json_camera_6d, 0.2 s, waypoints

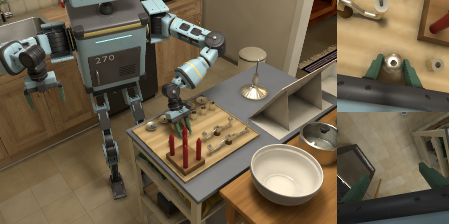R -483 -40 1329, 4 78 63, 93 -26 26, 110. L 76 95 1547, 32 91 26, -80 40 -45, 43. Base. Camera 1077, -4 -78 -63
{"right": {"position": [-0.483, -0.040, 1.329], "rotation": [-0.369, -0.574, 0.731, 0.928, -0.263, 0.263], "gripper": 0.110}, "left": {"position": [0.076, 0.095, 1.547], "rotation": [0.510, 0.065, -0.858, -0.800, 0.402, -0.445], "gripper": 0.043}, "base": [0.000, 0.000, 0.000]}

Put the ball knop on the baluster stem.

{"right": {"position": [-0.484, -0.039, 1.330], "rotation": [-0.368, -0.575, 0.731, 0.929, -0.261, 0.263], "gripper": 0.110}, "left": {"position": [0.095, 0.043, 1.531], "rotation": [0.510, 0.065, -0.858, -0.800, 0.402, -0.445], "gripper": 0.033}, "base": [0.000, 0.000, 0.000]}
